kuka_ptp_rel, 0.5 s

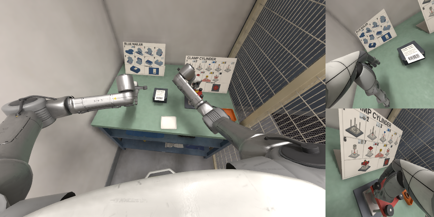R joints 38 17 -20 69 -9 -98 87, 724 -346 139, 0 0 -100, 34 -94 0, 13, tips 15 30 133, 17 71 135, 7 48 72, -11 44 64. L joints 59 42 -77 112 28 -79 88, 643 82 208, 0 0 -100, -100 0 0, 104, tips 9 10 133, 25 -112 135, 6 -113 135, -11 -113 131. Torso joints 868. Base. Camera 129 -12 756, 57 -9 -82, -16 -99 0

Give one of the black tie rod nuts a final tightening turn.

R: PTP_REL {A1 0.43, A2 1.58, A3 -0.23, A4 4.29, A5 1.56, A6 -3.33, A7 -1.89}
R: GRIP(20.1)
R: SET_thumb({thumb_x -0.8, thumb_y -4.9, thumb_z 0.9})
R: SET_index({index_x 0.1, index_y 6.7, index_z 0.2})
R: SET_middle({middle_x 0.0, middle_y -2.2, middle_z 4.3})
R: SET_ring({ring_x 0.0, ring_y 0.0, ring_z 5.8})
L: PTP_REL {A1 0.03, A2 0.00, A3 0.01, A4 0.05, A5 0.02, A6 -0.06, A7 0.01}
